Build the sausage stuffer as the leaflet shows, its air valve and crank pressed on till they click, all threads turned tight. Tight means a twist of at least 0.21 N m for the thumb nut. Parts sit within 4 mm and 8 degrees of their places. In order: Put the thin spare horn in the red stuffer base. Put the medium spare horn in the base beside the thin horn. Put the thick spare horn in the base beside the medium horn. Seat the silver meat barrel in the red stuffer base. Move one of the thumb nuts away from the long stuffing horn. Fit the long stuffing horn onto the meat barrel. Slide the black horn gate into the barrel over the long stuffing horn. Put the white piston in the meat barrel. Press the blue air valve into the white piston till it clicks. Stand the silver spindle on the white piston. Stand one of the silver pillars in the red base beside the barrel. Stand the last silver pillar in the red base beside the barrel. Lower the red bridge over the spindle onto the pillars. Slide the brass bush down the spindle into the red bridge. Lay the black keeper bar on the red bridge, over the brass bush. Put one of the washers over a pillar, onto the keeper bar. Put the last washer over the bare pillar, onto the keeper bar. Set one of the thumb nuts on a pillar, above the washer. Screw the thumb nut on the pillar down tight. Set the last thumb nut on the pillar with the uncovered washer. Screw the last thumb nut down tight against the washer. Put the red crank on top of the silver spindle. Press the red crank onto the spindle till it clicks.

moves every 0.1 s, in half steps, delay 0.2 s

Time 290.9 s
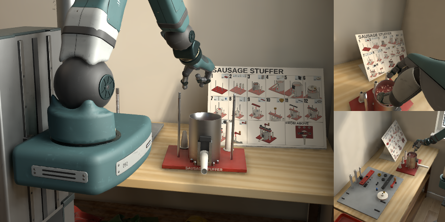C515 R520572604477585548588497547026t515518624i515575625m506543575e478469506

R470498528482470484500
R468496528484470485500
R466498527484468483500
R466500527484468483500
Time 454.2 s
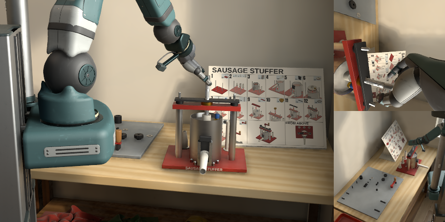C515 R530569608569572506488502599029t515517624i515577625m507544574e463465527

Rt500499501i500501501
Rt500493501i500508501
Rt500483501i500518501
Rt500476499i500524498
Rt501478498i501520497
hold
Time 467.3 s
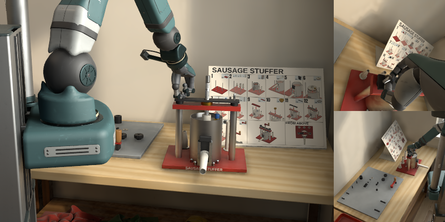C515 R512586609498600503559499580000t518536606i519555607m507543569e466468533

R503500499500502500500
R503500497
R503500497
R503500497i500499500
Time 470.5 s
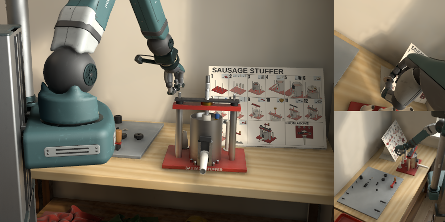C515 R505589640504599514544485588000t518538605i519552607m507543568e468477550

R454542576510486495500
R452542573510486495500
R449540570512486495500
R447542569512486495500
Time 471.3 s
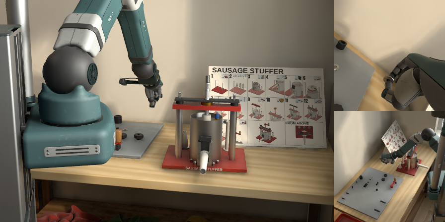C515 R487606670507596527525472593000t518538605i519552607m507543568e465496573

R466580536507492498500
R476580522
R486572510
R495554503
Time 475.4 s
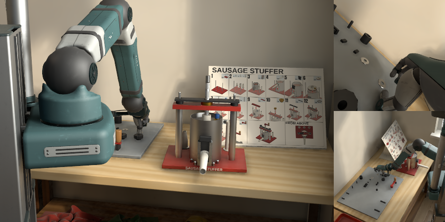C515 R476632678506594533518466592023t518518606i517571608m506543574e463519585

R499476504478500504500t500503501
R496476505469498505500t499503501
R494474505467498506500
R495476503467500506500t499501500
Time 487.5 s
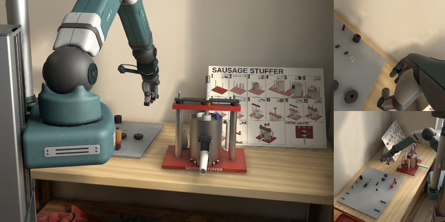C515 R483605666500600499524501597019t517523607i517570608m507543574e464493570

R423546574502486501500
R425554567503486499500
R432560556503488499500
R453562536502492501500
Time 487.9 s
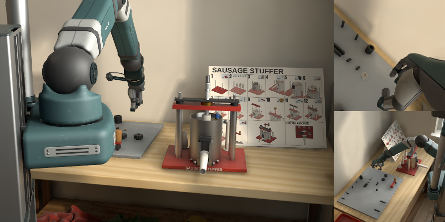C515 R468614681500600499514501599019t517523607i517570608m507543574e459507581

R476556518
R492536504
hold
hold
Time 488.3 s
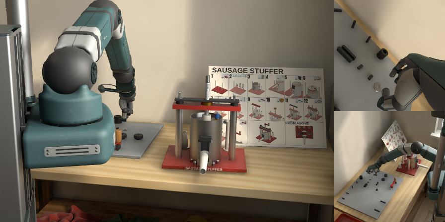C515 R460626687500600499509501600019t517523607i517570608m507543574e455521587

hold
R500520500
R500542500
R498550499
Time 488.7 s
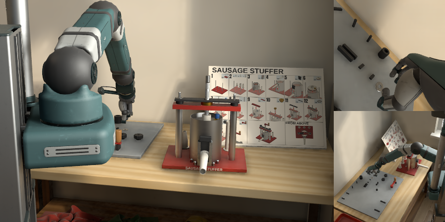C515 R460627688500600500509500600019t517523607i517570608m507543574e455522588

R500538500
R501520498
hold
R501504498
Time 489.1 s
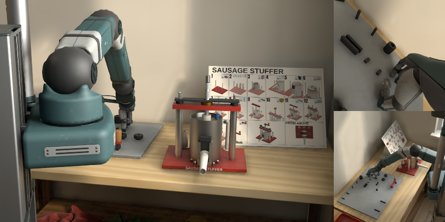C515 R460635688500600500509500600018t517523607i517570607m507543574e455528589

Rt501505500i500496501
hold
Ri500495501
Rt500503500i500495500
Ri501495500
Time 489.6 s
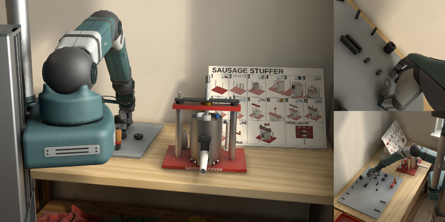C515 R460635688500600500509500600015t517526607i517569608m507543574e455529589

Ri501495500
Rt500502500i500495500
Rt500503500i500495500
Rt500499500i500499500
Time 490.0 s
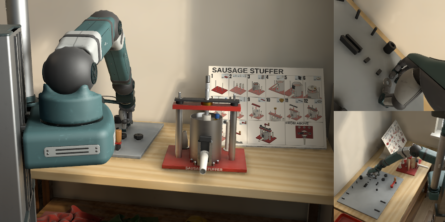C515 R460635688500600500509500600009t517529607i518564608m507543574e455529589

Rt500502498i500497498m500500498
Rm500500497
Rt501504499i501496499m500500497
Rt500503499m500500497
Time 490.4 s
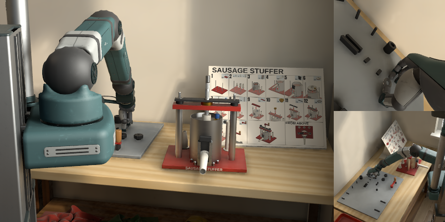C515 R460635688500600500509500600008t517529606i518562607m507543573e455529589

Rm500500497
Rm500500497
R499502497
R499494497m500500497
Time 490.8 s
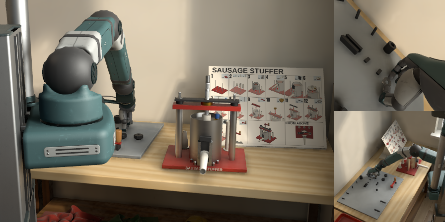C515 R460635688500600500509500600008t518530607i518562608m507543570e455529589

R499486497
R500476500
R503472499m500501498
R506456500
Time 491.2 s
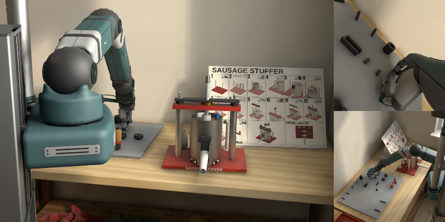C515 R459634688500600500509500600008t518530607i518563608m507543567e455527589

R514442496500502500500
R536426486500506500500
R562422475500510500500
R583430467500514500500
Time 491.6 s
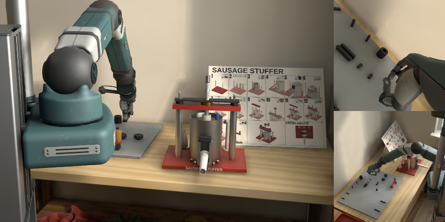C515 R461624687500600500510500599008t518530607i518563608m507544565e455521587

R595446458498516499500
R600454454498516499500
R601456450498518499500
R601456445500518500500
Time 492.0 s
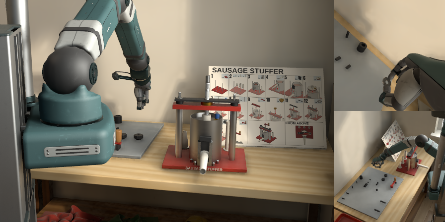C515 R478611680500600500520500598008t518530607i518563608m507544565e461508581

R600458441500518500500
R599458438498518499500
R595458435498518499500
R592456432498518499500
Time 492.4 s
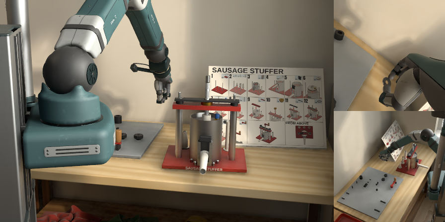C515 R498602668500600501532500595008t518530607i518563608m507544565e469499573

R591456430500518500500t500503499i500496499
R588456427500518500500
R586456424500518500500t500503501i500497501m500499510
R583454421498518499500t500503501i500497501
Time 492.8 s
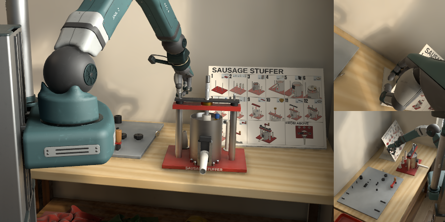C515 R516594655500600501544500590003t518533605i519558607m507544565e475490564

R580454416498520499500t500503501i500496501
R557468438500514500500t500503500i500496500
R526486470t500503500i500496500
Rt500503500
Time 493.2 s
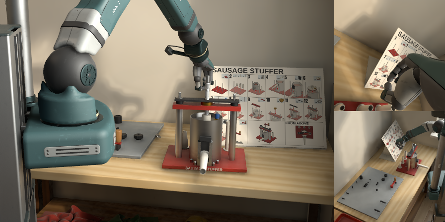C515 R531584639500600500556500583000t518536606i519554608m507543574e478483553

Rt500504500i500498500
R493508510500498500500t500489500i498515500
R477522526500494500500t499485501i498519500
R460540548500490500500t499485500
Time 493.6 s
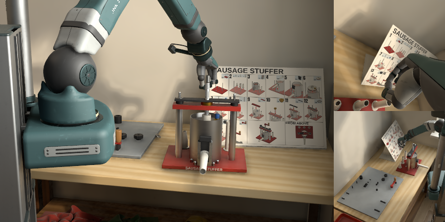C515 R533584637500600500557500582000t518539607i519552608m507543575e478481551

R445554563500486500500
R434562570500484500500
R430562570500484500500
R426564569502484501500
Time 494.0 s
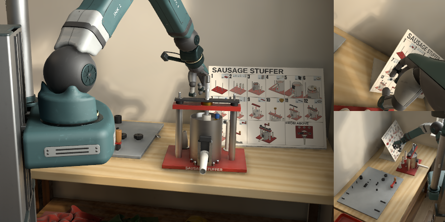C515 R524593647500600500550500587018t517524607i517570608m507543575e478486558

R422564568502484501500
R421562566500484500500
R420562563500482500500
R422566557503484499500
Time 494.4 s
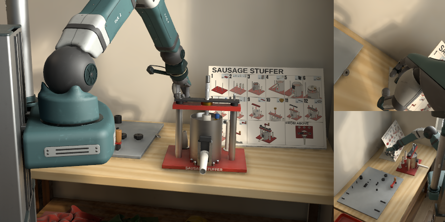C515 R510606661500600500540500592019t517523607i517571608m507543575e476496569

R424572550503486499500
R442572539502490501500
R466566521500494500500
R485548508
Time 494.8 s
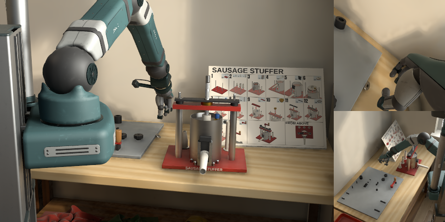C515 R497618672500600500530500595019t517523607i517571608m507543575e471508579

R496524501
R498506499
hold
hold
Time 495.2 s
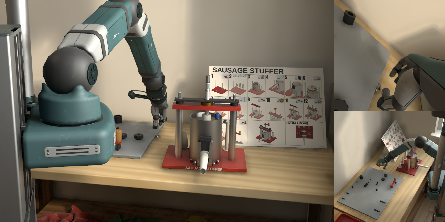C515 R492628675500600500528500596019t517523607i517571608m507543575e470516583

R500512487
R497524476
R497534470
R498532472500502500500
R500528481
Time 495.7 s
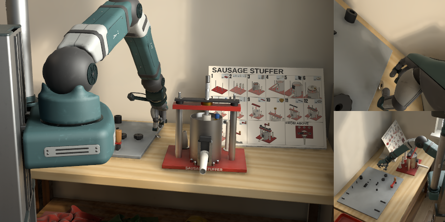C515 R492630672500600500528500596019t517523607i517571608m507543575e470516583

R499522491
R501516496
R505510497
R507510498500502500500
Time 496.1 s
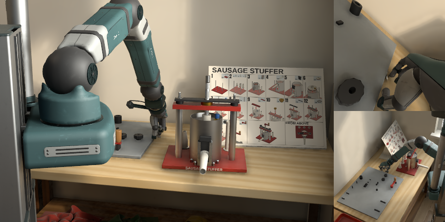C515 R491636668500600500528500596019t517523607i517571608m507543575e470518583

R507510498
R505508497
Ri499502501
Ri499503502
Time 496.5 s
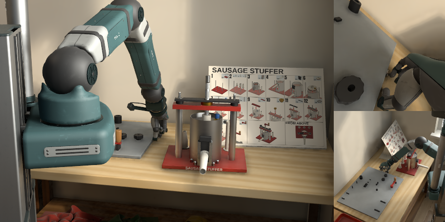C515 R492637668500600501529499596018t517523607i517569607m507543575e471519583

R503506499
hold
R501498498i498504503
R498492499
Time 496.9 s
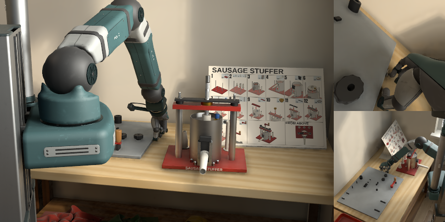C515 R493637668500600501529499596018t517523607i517569606m507543575e471519583

R500482506
R502476513i499500500
R501480525500498500500i500498499
R496492532
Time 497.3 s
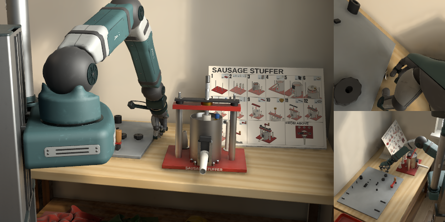C515 R493635669500600500529500596020t517523607i516573609m507543575e471518583

R497498524500498500500i500498499
Ri500499499
hold
hold
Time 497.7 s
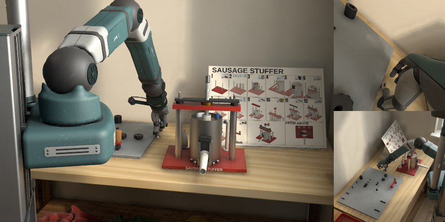C515 R492633674500600500528500596019t517523607i517571608m507543575e470520584

R500504500499496497500
R499506502499492496500
R500506500498490493500
R501508498498490493500
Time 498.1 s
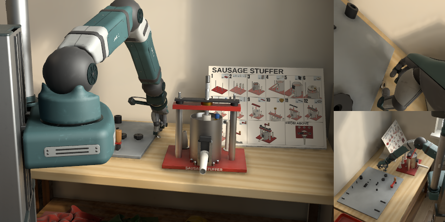C515 R492634674501600499526500596019t517523607i517571608m507543575e470520584

R501510498498490493500
R500514500499492496500
R500518500
R498520499
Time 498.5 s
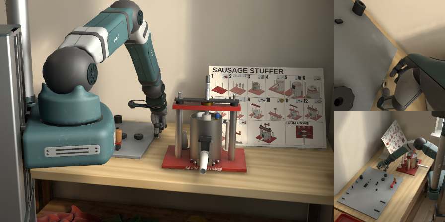C515 R493636674506600498520500598019t517523607i517571608m507543575e470521584

hold
R500504500
hold
hold
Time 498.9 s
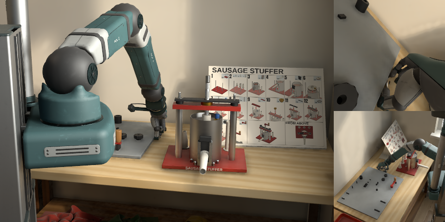C515 R492638674507600499519500598019t517523607i517570607m507543575e470524585

Rt501505500i501496501
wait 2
Ri500495501
Rt500502500
Rt499497500i500495500
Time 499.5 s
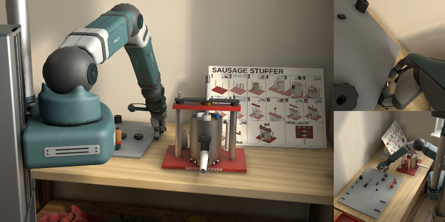C515 R492638674507600499519500598013t517527607i518567607m507543575e470524585

Ri500498500
Rt500501499i500499499m500500499
Ri500499499m500500497
hold
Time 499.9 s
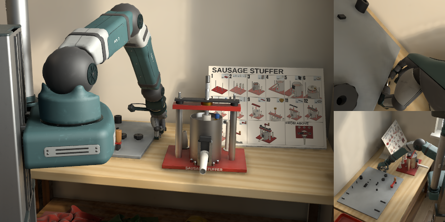C515 R492638674507600499519500598012t517526607i518562607m507543575e470524585

Rm500500497
Ri500498500m500500497
hold
R501500498500500500500m500500498
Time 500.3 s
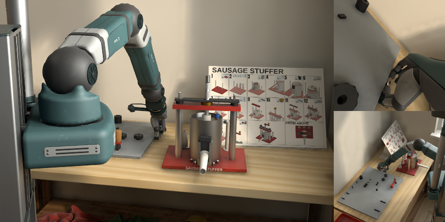C515 R492638674507600499519500598010t517528606i518563607m507544572e470524585

R503494499t500501500
R506492500500502500500
R509492499501504503500
R509496497501506503500
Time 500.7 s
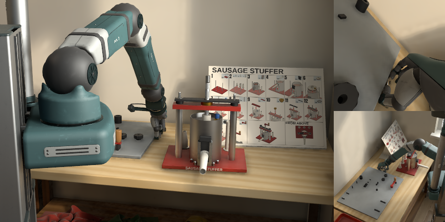C515 R493638674507600499519500598009t517528606i518562607m507544569e470523585

R511498497501508504500
R511500499501508504500
R511500499501508504500
R511500499501508504500
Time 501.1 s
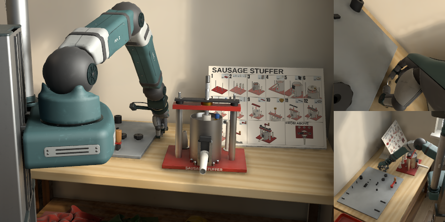C515 R494637673505600499523500597009t517529607i518562607m507544569e471523585

R511500497501508504500
R509502497501506503500
R508506496501504503500
R505506497501504503500
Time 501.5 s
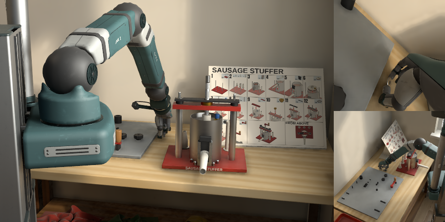C515 R496637673501600499528500596009t517529607i518562607m507544569e472523584

hold
R502500501
hold
hold
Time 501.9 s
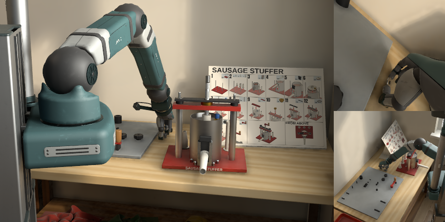C515 R497638673500600500531500595009t517529607i518562607m507544569e473524584

hold
Ri500499500
Rt500498500i500502500
Rt499495502i499505500
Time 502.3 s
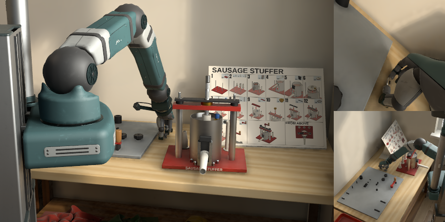C515 R497638673500600500531500595009t517529607i518562607m507544569e473524584

Rt499493501i499508500m500500501
Rm500500503
Rt500496499m500500504
Ri500501500m499500504
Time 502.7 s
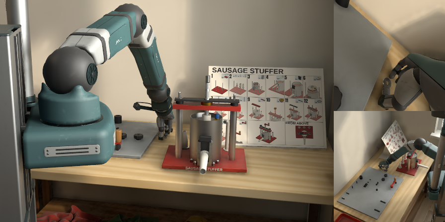C515 R497638673500600500531500595015t517525607i517567608m507544569e473524584

hold
Rt500501500
Rt500502500m500500501
hold
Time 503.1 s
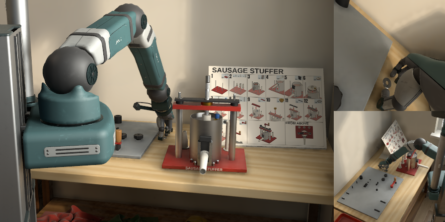C515 R497638673500600500531500595020t517522607i517571608m506543574e473524584

hold
R498502499
R496504499
hold
R499504497
Rt500504500i500496501
Rt501504500
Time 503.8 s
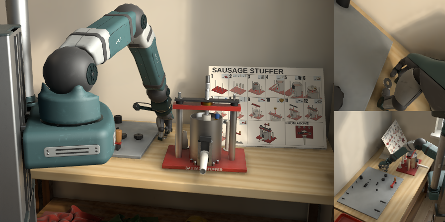C515 R497638673500600500531500595019t517523606i517571607m506543574e473524584

Ri501495501
Rt501503500i501495500
Rt500502500i500495500
Rt500502500i500495500
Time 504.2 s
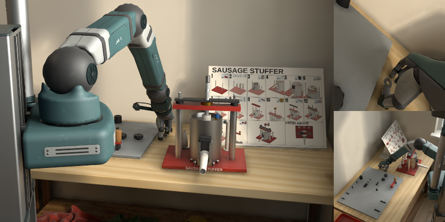C515 R497638673500600501531500595013t517527606i517567608m506543574e473524584

Rt500503500i500496500
Rt500503500i500496500
Rt500499500i500499500
Rt500502499i500497499m500500498
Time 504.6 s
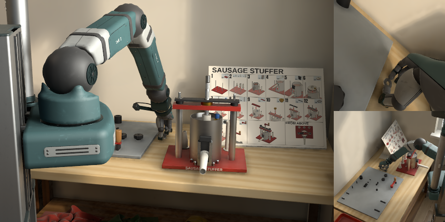C515 R497638673500600500531500595009t517529607i518562608m506543574e473524584

Rt500502498m500500497
Rt500504499i500496499m500500497
Ri501496499m500500497
Rm500500497
Rm500500497
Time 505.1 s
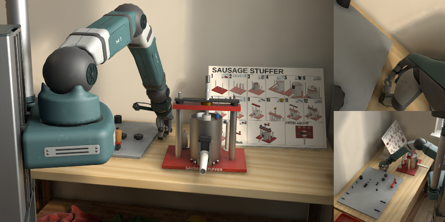C515 R497638673500600500531500595008t518529607i518562608m506543572e473524584

R500502500
R500496500m500500497
R500486500
R500478500
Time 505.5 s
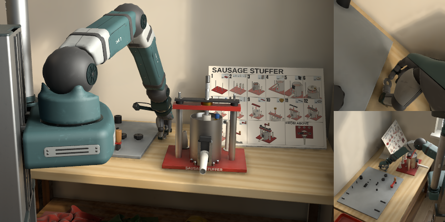C515 R497638673500600500531500595008t518530607i518562608m506543568e473524584

R501474498m500501498
R503466497
R510454495
R529438482500504500500
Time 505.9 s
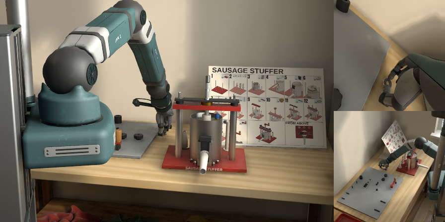C515 R497634673500600500531500595008t518530607i518562608m506544565e472521584

R549430465500510500500
R563430451500514500500
R572436443500514500500
R573440441498516499500
